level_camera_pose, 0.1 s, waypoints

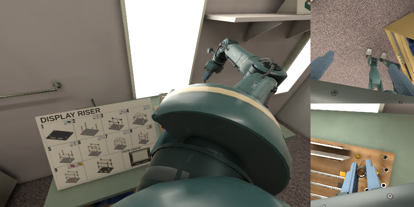R 311 346 689, -19 94 29, 83 0 56, 16. L -495 270 -222, 0 100 0, 44 0 90, 110. Base. Head -64 38. Camera 570, 0 62 78, 100 0 0
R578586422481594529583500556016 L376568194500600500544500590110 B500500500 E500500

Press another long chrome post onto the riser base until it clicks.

R573579420481594529583500556000 E501500
